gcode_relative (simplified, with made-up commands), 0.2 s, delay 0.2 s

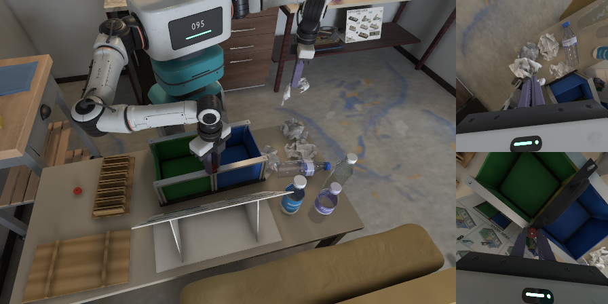R 471 -168 918, 0 -1 -100, -22 98 0, 25. L 398 251 1038, 0 -1 -100, 76 -65 0, 2. Base. Camera 892 -409 1616, -50 36 -79, 58 82 1

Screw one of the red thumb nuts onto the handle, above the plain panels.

T1 G91 G1 X0.0 Y0.0 Z0.0 A0.0 B0.0 C0.0 S40.1
T2 G91 G1 X0.0 Y0.0 Z0.0 A0.0 B0.0 C0.0 S0.0
